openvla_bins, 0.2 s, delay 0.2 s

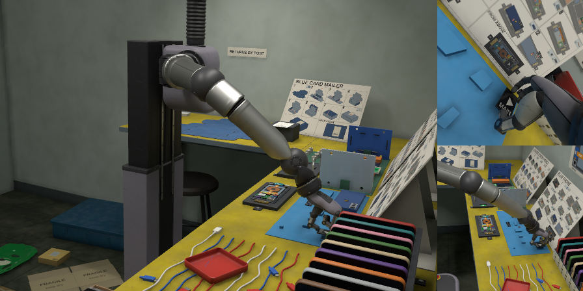R 274 222 1191, -4 97 25, 91 14 -40, 27, tips 13 12 91, 14 67 92, 5 38 54, -9 35 48. Base. Camera 515, 4 -97 -24

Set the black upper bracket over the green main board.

111 118 162 128 128 128 39 128 128 128 128 128 128 128 128 128 128 128 128 128 128 128
